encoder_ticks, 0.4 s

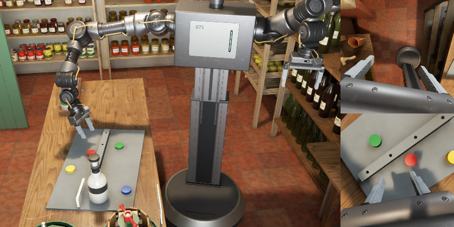R joints 32 84 -71 87 -44 17 18, 324 -573 96, 10 35 -93, 96 -28 0, 61. L joints -31 137 47 120 -72 36 156, 430 343 504, 0 0 -100, 0 -100 0, 110. Torso joints 888. Base. Camera 1719 37 1187, -82 -12 -55, -15 99 1
2407,2999,1237,3039,1549,2239,2252,61,1698,3609,2581,3408,1225,2455,3825,110,888,0,0,2048

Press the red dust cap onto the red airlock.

2495,2863,1244,2912,1417,2199,2130,61,1699,3608,2581,3410,1225,2456,3827,110,888,0,0,2048
